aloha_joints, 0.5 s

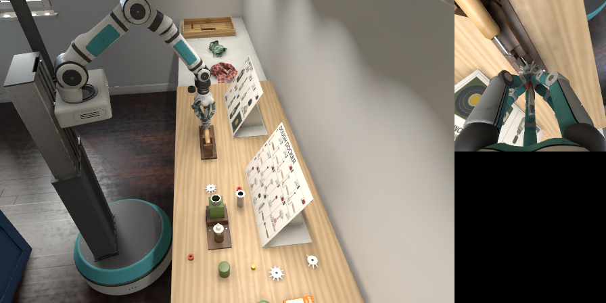R joints -3 50 99 0 32 -78, 600 31 102, 0 0 -100, 16 99 0, 17, tips 0 -17 146, 16 -6 146, 10 14 146, -9 13 146, -15 -5 146. Torso joints 872. Base. Camera 271 -1272 1059, 24 70 -67, 94 -34 -2
[-0.055, 0.865, 1.724, 0.006, 0.555, -1.360, 0.11, 0.000, -0.017, 0.146, 0.016, -0.006, 0.146, 0.010, 0.014, 0.146, -0.009, 0.013, 0.146, -0.015, -0.005, 0.146, 0.872, 0.000, 0.000, 0.000]

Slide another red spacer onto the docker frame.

[-0.056, 0.878, 1.719, 0.006, 0.545, -1.360, 0.15, 0.000, -0.021, 0.147, 0.020, -0.007, 0.146, 0.013, 0.017, 0.146, -0.012, 0.016, 0.146, -0.019, -0.007, 0.146, 0.872, 0.000, 0.000, 0.000]
